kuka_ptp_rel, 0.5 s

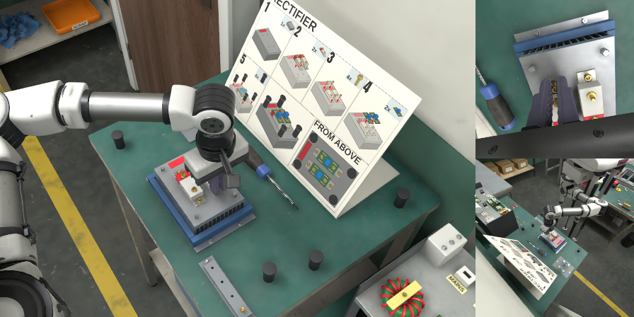R joints -93 101 83 117 77 91 53, 599 231 87, 0 0 -100, -98 -20 0, 8. Torso joints 597. Base. Camera 429 -288 906, 23 55 -80, 93 -38 0

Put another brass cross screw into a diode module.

PTP_REL {A1 -0.10, A2 -0.14, A3 0.23, A4 0.08, A5 0.24, A6 -0.16, A7 0.06}
GRIP(0.0)
